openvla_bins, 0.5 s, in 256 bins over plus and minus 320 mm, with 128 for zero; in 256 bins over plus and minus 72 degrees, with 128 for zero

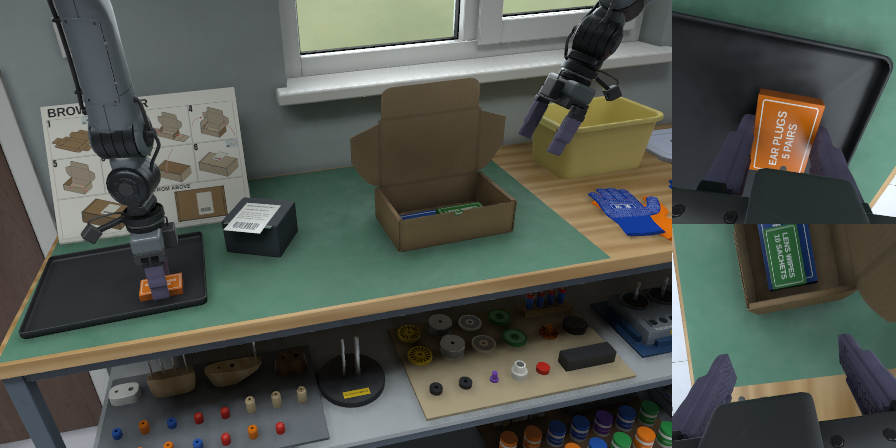R 412 -171 1069, -37 85 37, -23 -47 85, 94. L -321 109 975, 5 87 49, 25 47 -85, 50. Base. Camera 1376, -6 -87 -49

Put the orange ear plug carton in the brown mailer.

128 128 128 128 128 128 255 135 90 117 128 128 128 109 128 128 128
